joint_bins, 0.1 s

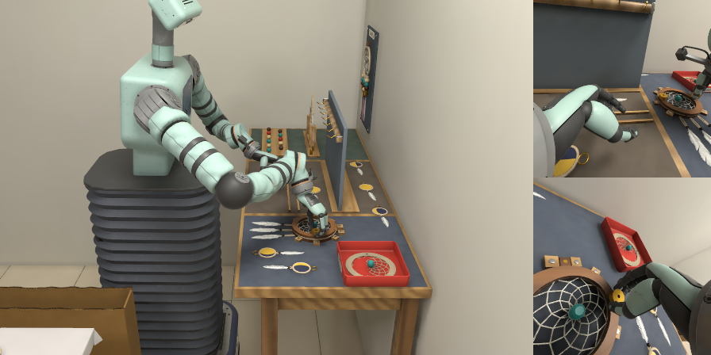R joints 50 48 -61 105 74 -128 161, 484 -244 37, 1 0 -100, 58 -81 0, 17, tips 12 23 104, 20 53 105, 5 53 105. L joints 20 36 -56 132 13 -74 130, 366 15 79, 18 -72 -67, -97 -25 0, 20, tips 13 -17 105, 13 -62 105, 5 -36 62. Torso joints 266. Base. Camera 345 -1509 798, 0 91 -42, 100 0 0

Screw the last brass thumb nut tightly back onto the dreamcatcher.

125 136 128 136 110 153 97 12 127 122 129 129 131 129 128 131 129 128 128 128 128 128 128 128 63 128 128 128 128 128 128 128 128 128 128 128 128 128
